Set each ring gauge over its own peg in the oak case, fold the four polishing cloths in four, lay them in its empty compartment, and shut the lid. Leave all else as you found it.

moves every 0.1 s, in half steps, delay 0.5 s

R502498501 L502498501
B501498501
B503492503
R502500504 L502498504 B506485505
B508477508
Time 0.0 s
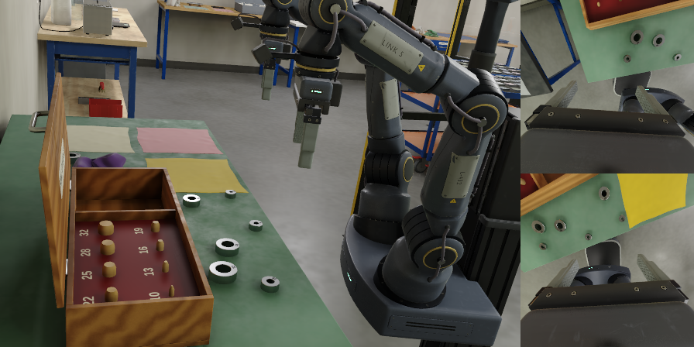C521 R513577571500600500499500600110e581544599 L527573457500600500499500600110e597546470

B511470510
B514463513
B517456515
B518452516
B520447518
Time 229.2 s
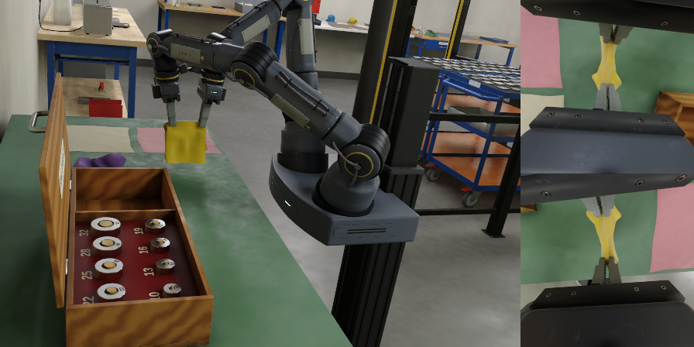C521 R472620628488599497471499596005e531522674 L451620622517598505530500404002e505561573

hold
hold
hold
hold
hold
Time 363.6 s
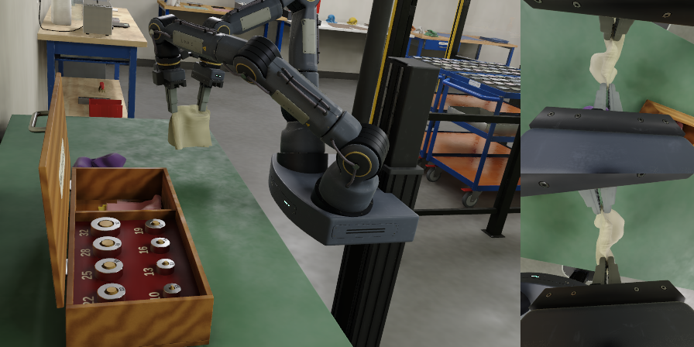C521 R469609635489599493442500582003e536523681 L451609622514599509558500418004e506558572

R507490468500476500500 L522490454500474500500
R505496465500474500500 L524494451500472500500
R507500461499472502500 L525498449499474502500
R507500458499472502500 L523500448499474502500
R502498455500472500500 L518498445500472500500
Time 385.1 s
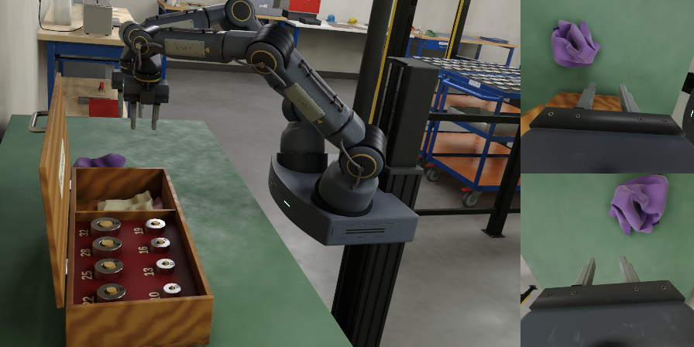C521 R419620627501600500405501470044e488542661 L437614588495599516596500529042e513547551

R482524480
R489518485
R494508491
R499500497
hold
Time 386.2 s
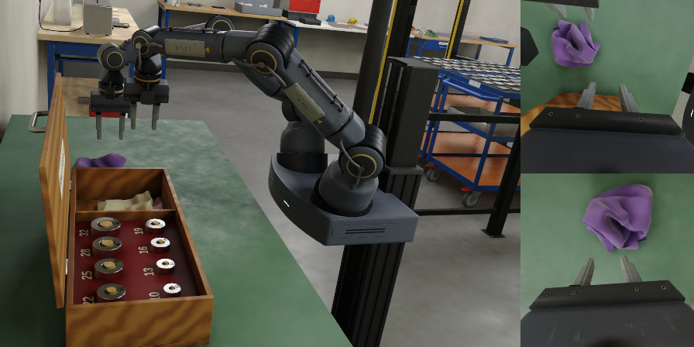C521 R408634616500600500405500470049e477556650 L437614588495599516596500529042e513547551

R501540503
R502542501
R503542499
R503540499
R503534499
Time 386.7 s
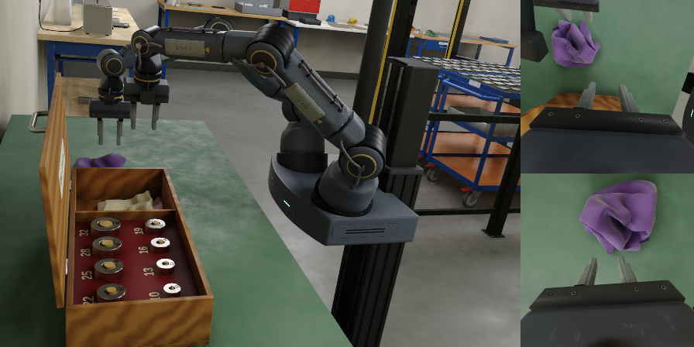C521 R408638617500600500405500470038e475558651 L437614588495599516596500529042e513547551

R503526499
R503518499
R503510499
hold
hold
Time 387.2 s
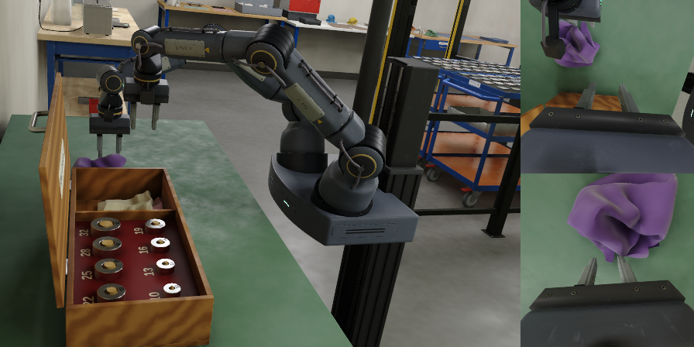C521 R407651617500600500405500470038e473563650 L437614588495599516596500529042e513547551

hold
hold
R503498499500500500490
hold
hold
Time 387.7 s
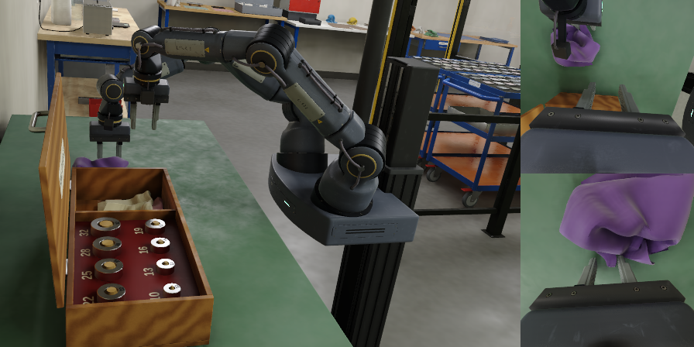C521 R408656617500600499405500470038e471565650 L437614588495599516596500529042e513547551

hold
R503498499502500501490
hold
R500498500500500500500
R502498501500500500491
hold
R503498499500500500497
hold
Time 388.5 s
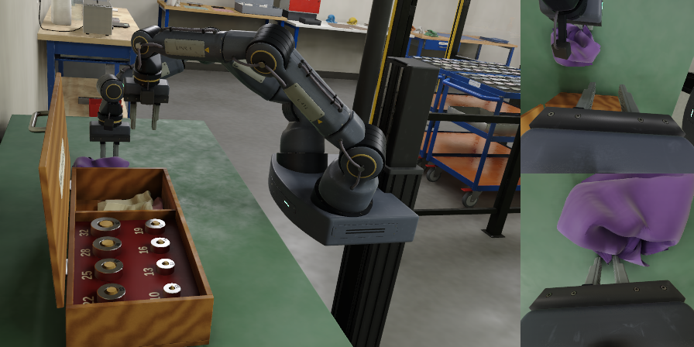C521 R408656617500600500405500470021e472564650 L437614588495599516596500529042e513547551

R501498498500500500506
hold
R503498499
hold
hold
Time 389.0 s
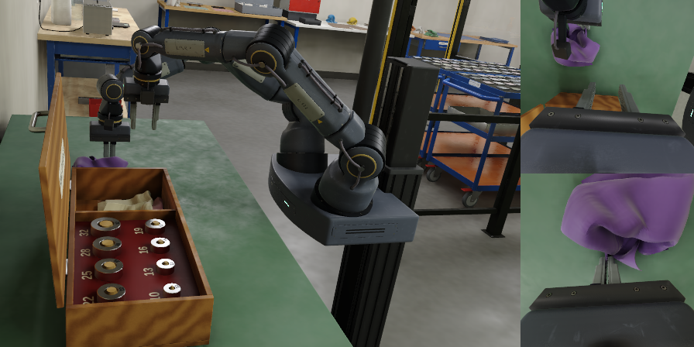C521 R408656617500600500405500470003e472564650 L437614588495599516596500529042e513547551

R503498499500500500495
hold
hold
hold
hold
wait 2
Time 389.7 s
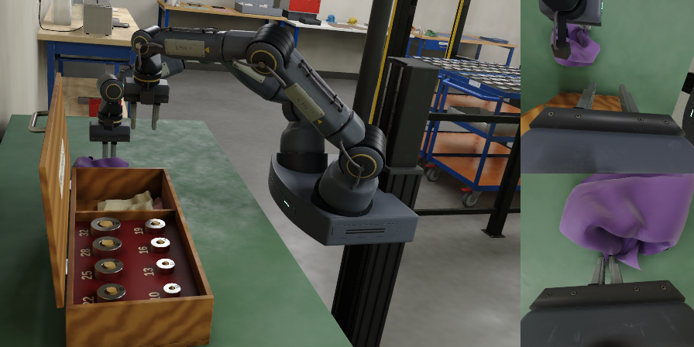C521 R408656617500600500405500470008e472564650 L437614588495599516596500529042e513547551

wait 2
R503492499
R503484499
R503476499500504500500
R503472499500510500500
R502466504500514500500
R504462508500514500500
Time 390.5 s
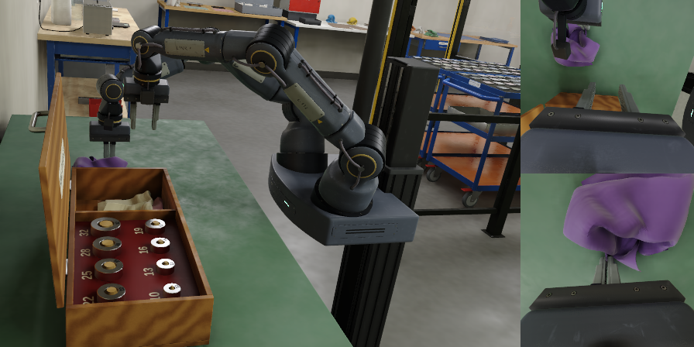C521 R408656617500600500405500470002e472565650 L437614588495599516596500529042e513547551

R509462511500516500500
R511460512500520500500
R513460516500524500500
R514462519500526500500
R514464522500528500500
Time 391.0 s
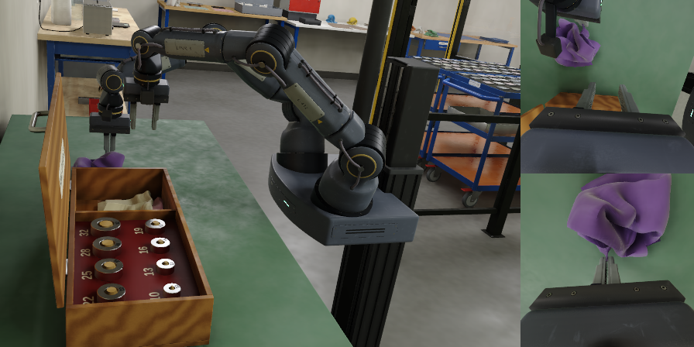C521 R408648618500600500402500478002e473561650 L437614588495599516596500529042e513547551

R516472523501528498500
R517476524500532500500
R517482524500532500500
R516488526500532500500
R518496527500534500500
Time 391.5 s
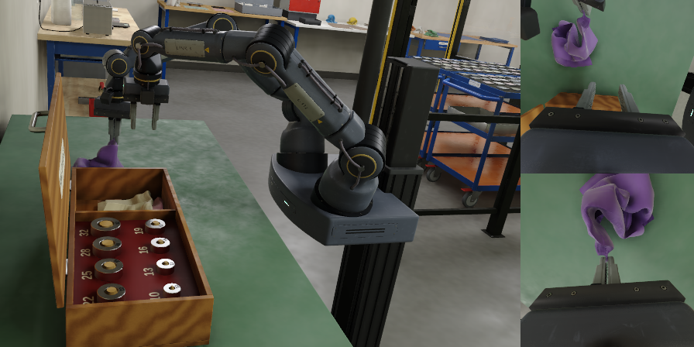C521 R410638622500600499400500499002e478554653 L437614588495599516596500529042e513547551

R518498527500534500500
R516498526501534498500
R516498526501534498500
R516498523502532501500
R515498520502530501500
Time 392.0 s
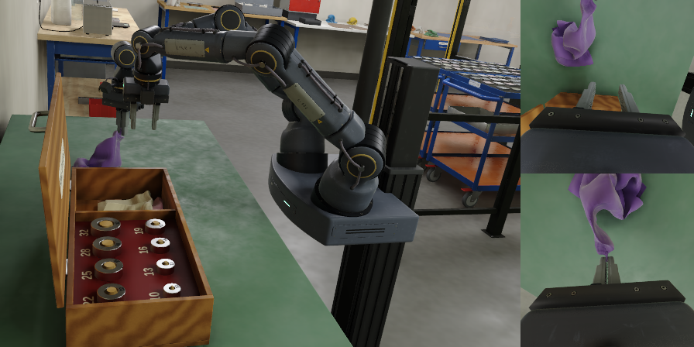C521 R414634629500600499404500529002e482548657 L437614588495599516596500529042e513547551

R514498519500530500500
R510498517500528500500
R510498514500526500500
R510498510500524500500
R509498508500522500500
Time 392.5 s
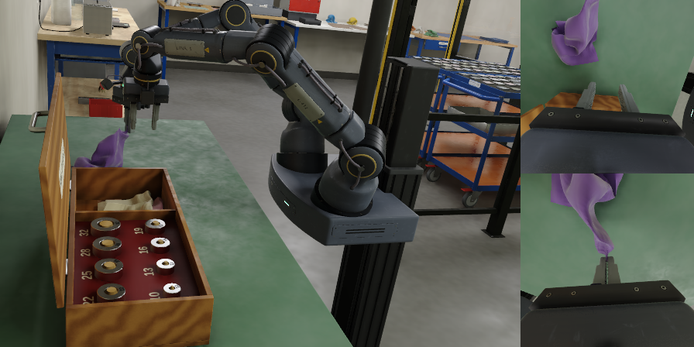C521 R418634636500600500419500558002e486543659 L437614588495599516596500529042e513547551

R505498506500518500500
R503498499500516500500
R502496497500514500500
R503498499500510500500
R503498499500506500500
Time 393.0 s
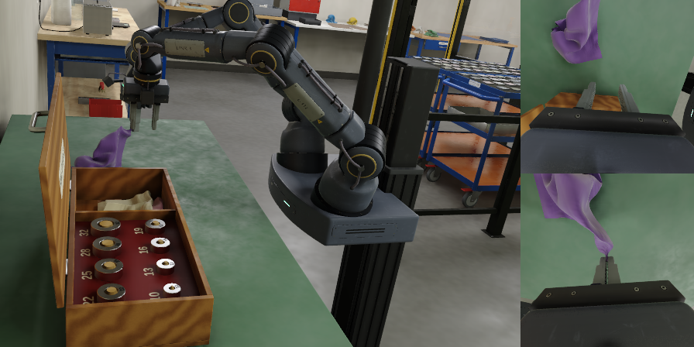C521 R420634640500600500434500575002e489541660 L437614588495599516596500529042e513547551

R503498499
hold
hold
L503498499500484500500
L503498499500470500500
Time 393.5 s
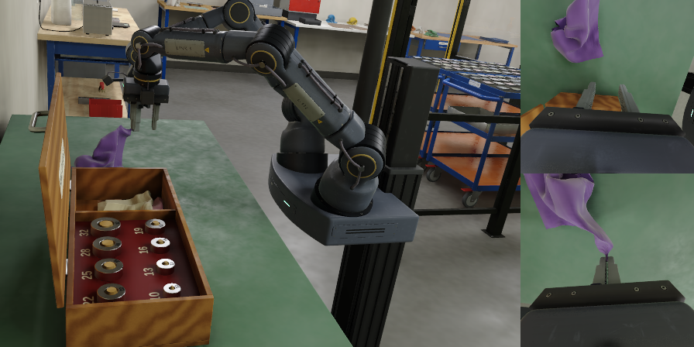C521 R421634641500600500446501584002e489541660 L437614588495599516596500529042e513547551

L503500499502464501500
L501504498502464501500
L499508502500466500500
L498512506500466500500
L495518507502464501500
L493520507502464501500
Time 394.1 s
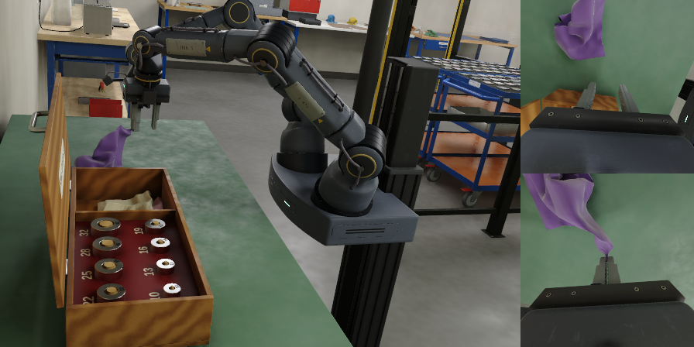C521 R421634641501600500447501584002e489541659 L437614588493599515592500540042e514546551

L492522512502464501500
L491526513502466501500
L488530514502466501500
L485530514499466502497
L486532517499464502500
